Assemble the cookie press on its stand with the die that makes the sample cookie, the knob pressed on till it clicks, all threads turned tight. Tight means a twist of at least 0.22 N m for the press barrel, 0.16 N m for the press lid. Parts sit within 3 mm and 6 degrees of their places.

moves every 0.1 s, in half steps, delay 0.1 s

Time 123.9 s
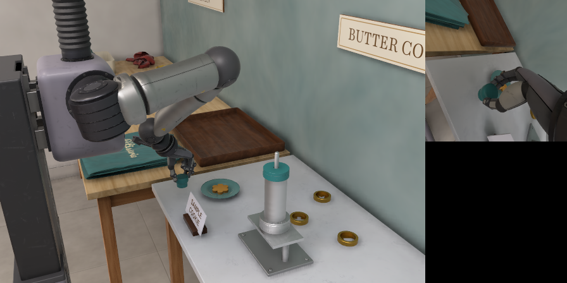C524 R469653536500600499573500568029t513518604i520560605m504561605r492536547e499560487

hold
hold
R506478492502504500500
R516456482500510500500
R535428463500520500500
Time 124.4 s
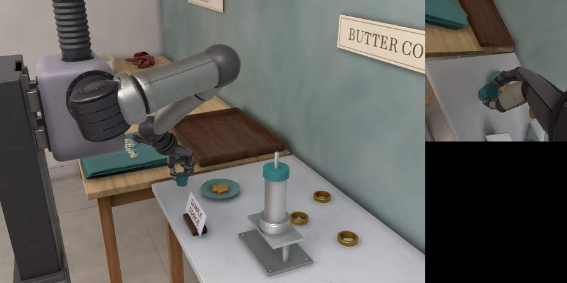C524 R469651536500600500574500567029t512518604i520560605m504561605r492536547e499558485

R551410445500526500500e523432421
R566400429500530500500e525422394
R573398417500532500500e518420375
R578400412500534498500e507422363
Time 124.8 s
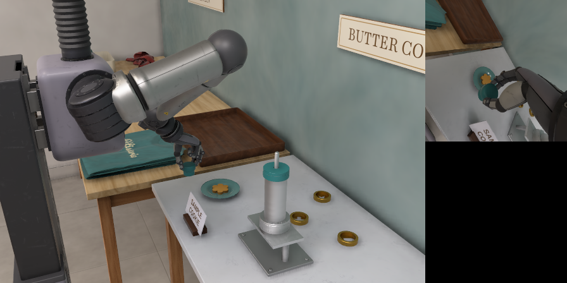C524 R478637526500600500583500556029t512518604i520560605m504561605r492536547e503545470

R580402412500534498500
R580406412500534500500
R583408413498534500500
R584408411498534500500
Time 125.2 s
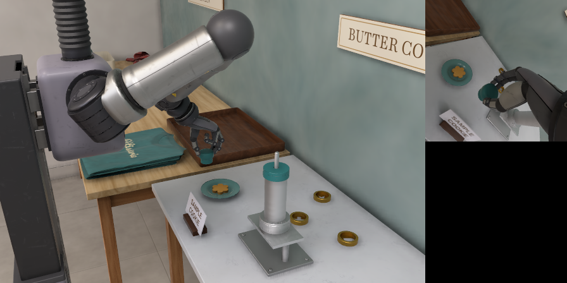C524 R492620511500600500592500538029t512518604i520560605m504561605r492536547e501534444

R584410409498534500500e454482346
R583412407500534500500e449502352
R583414407500534500500
R585416406500534498500
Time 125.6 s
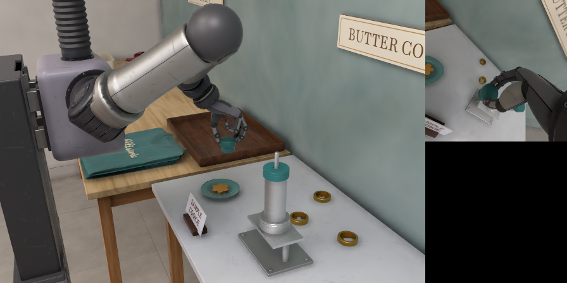C524 R506605496500600500598500519029t512518604i520560605m504561605r492536547e493533419

R587420406500532498500
R586426408498532499500
R581438414498530500500
R564458430498524500500
